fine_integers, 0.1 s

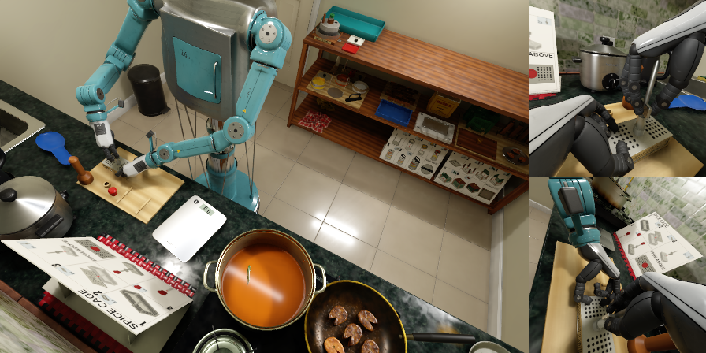R 433 -178 957, 0 0 -100, 69 72 0, 8, tips 15 34 125, 24 54 126, 7 60 127. L 431 -143 897, -9 -74 -67, -99 13 -1, 11, tips 18 -29 106, 17 -65 108, 6 -44 74. Base. Camera 828 612 1841, -55 -23 -80, -49 87 9
43279,-17779,95694,-11752,-29113,17,813,1518,3403,12475,2426,5400,12592,656,6031,12665,43138,-14264,89722,15905,-18179,7186,1081,1752,-2853,10637,1748,-6504,10755,622,-4364,7413,0,0,0

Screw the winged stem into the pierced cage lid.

43343,-17794,95656,-17777,-25871,24,0,1535,3675,12460,2413,5137,12572,656,5532,12511,43118,-14075,89288,15972,-18183,7132,1389,1548,-2683,10726,1649,-6619,10835,617,-4370,7452,-1,-6,-1
